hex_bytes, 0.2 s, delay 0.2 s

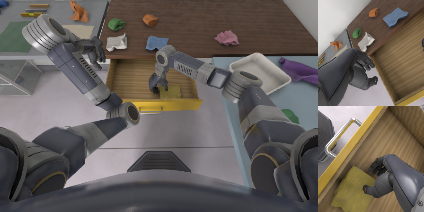R 14 620 411, 42 91 1, -91 42 -1, 40, tips 15 19 124, 21 75 125, 4 74 125, -12 75 122, -27 77 109. L -249 412 412, 0 100 0, -9 0 -100, 24, tips 15 -27 124, 21 -66 125, 4 -67 125, -12 -67 121, -27 -68 109. Base. Head 0 63. Camera 1344, 0 89 45, 100 0 0

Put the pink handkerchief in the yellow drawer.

7FF7DA7647A98007FF959800800800800800800800800800800800800800800800800800800800800800C08800800800800800800800800800800800800800800800800800800800800
